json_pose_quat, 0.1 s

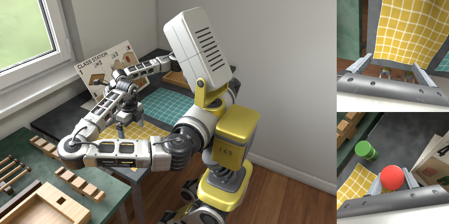R 584 36 956, 37 39 -84, 73 -69 0, 52. L 320 119 1005, 0 0 -100, 0 -100 0, 110. Base. Camera -200 670 1660, 42 -68 -60, -85 -53 0
{"right": {"position": [0.584, 0.036, 0.956], "rotation": [0.111, -0.881, -0.381, -0.256], "gripper": 0.052}, "left": {"position": [0.320, 0.119, 1.005], "rotation": [0.001, 1.000, 0.000, 0.000], "gripper": 0.110}, "base": [0.000, 0.000, 0.000]}

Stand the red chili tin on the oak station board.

{"right": {"position": [0.568, -0.016, 0.964], "rotation": [0.107, -0.893, -0.352, -0.258], "gripper": 0.033}}
